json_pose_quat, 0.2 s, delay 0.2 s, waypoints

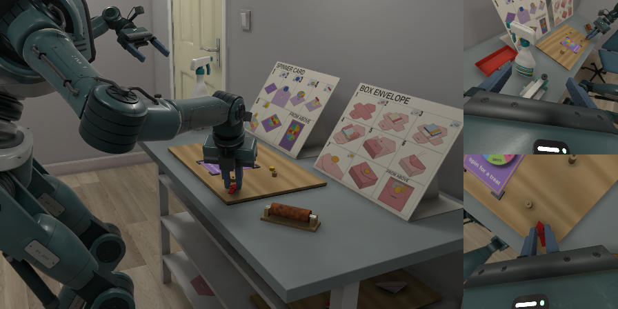R 439 -242 33, 18 32 -93, 86 -51 0, 16. L 367 394 241, 55 -64 -54, -77 -64 -3, 110. Base. Camera 126 -1200 456, 29 90 -33, 95 -30 1
{"right": {"position": [0.439, -0.242, 0.033], "rotation": [0.093, -0.852, -0.489, -0.161], "gripper": 0.016}, "left": {"position": [0.367, 0.394, 0.241], "rotation": [0.193, 0.790, -0.381, 0.441], "gripper": 0.110}, "base": [0.000, 0.000, 0.000]}

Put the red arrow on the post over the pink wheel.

{"right": {"position": [0.445, -0.232, 0.053], "rotation": [0.071, -0.911, -0.369, -0.172], "gripper": 0.015}}
